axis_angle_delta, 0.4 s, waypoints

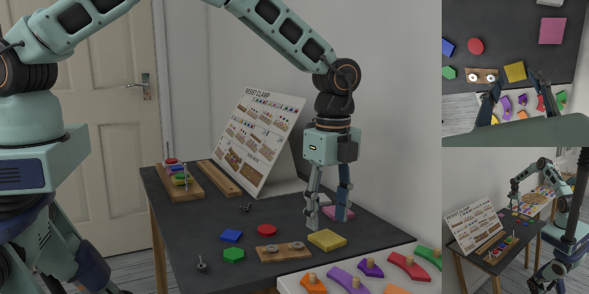R 626 -104 61, 0 0 -100, 93 37 0, 65. Base. Camera 355 -714 386, 9 96 -26, 99 -10 -3

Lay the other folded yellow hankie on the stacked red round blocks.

position: 0.1 -0.1 -3.5; rotation: -0.11 -0.16 0.98 0.5
